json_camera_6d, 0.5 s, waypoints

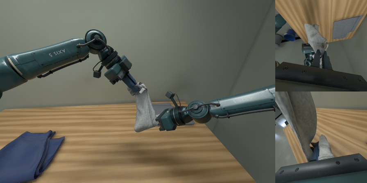R 45 135 461, -76 32 56, 53 -18 83, 4. L -8 -16 419, 62 68 39, 26 -65 71, 8. Base. Head -5 28. Camera 1350, 0 -89 -46
{"right": {"position": [0.045, 0.135, 0.461], "rotation": [-0.365, -0.930, 0.035, 0.533, -0.177, 0.828], "gripper": 0.004}, "left": {"position": [-0.008, -0.016, 0.419], "rotation": [-0.740, 0.338, 0.582, 0.265, -0.649, 0.714], "gripper": 0.008}, "base": [0.000, 0.000, 0.000], "head": [-0.080, 0.482]}

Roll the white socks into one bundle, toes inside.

{"right": {"position": [0.045, 0.135, 0.461], "rotation": [-0.489, -0.853, -0.182, 0.421, -0.414, 0.807], "gripper": 0.000}, "left": {"position": [-0.006, -0.011, 0.421], "rotation": [-0.739, 0.343, 0.580, 0.261, -0.649, 0.715], "gripper": 0.005}, "base": [0.000, 0.000, 0.000], "head": [-0.080, 0.483]}
